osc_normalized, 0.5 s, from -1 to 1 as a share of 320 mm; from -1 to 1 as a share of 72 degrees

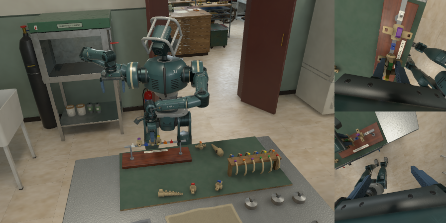R 289 -300 415, 0 0 -100, 0 -100 0, 110. L 439 -75 169, 1 -1 -100, -99 -15 -1, 28. Base. Camera 1748 76 1079, -87 -4 -49, -2 100 -3

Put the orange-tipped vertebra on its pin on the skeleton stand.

[0.000, 0.000, 0.000, 0.000, 0.000, 0.000, -1.00, -0.016, 0.045, 0.166, 0.001, 0.000, -0.051, 0.49, 0.000, 0.000, 0.000]
